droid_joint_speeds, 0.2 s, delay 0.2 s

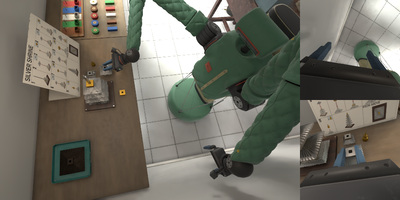R joints 112 57 -115 125 -149 73 95, 801 -296 73, 86 -19 -47, -22 -98 -1, 29. L joints 167 -11 140 137 26 43 123, 440 455 131, 0 0 -100, 0 -100 0, 110. Torso joints 379. Base. Camera 772 230 880, -19 -25 -95, -92 38 9

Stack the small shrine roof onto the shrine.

[0.26, -0.12, 0.17, -0.17, 0.43, 0.05, -0.25, 1.00, 0.00, -0.01, 0.00, 0.00, 0.00, 0.01, 0.00, 0.00, -0.004, 0.000, 0.000, 0.00]
